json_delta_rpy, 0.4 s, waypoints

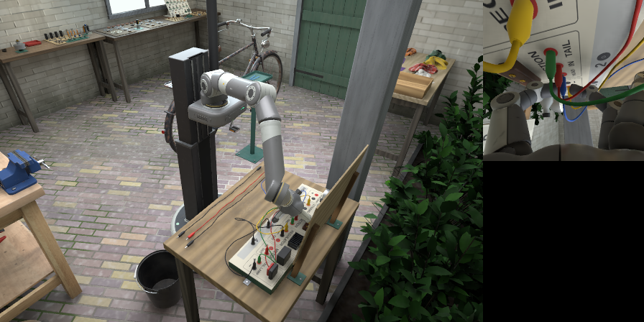R 664 -217 62, 15 61 -78, -93 34 9, 19, tips 0 -22 157, 30 125 157, 0 20 160, -30 123 158. Base. Camera 973 -1177 1039, -43 68 -59, 84 54 1

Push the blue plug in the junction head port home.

{"arm": {"position": {"x": 0.7, "y": 2.1, "z": 0.8}, "rotation": {"roll": -17.7, "pitch": 4.3, "yaw": 2.6}, "thumb": {"thumb_x": 0.0, "thumb_y": 0.2, "thumb_z": 1.1}, "index": {"index_x": 0.0, "index_y": -0.1, "index_z": -0.3}, "middle": {"middle_x": 0.0, "middle_y": 0.6, "middle_z": 0.0}, "ring": {"ring_x": 0.0, "ring_y": 1.8, "ring_z": -1.2}}, "base": {"forward": 0.2, "left": 0.0, "turn_left": 0.0}}
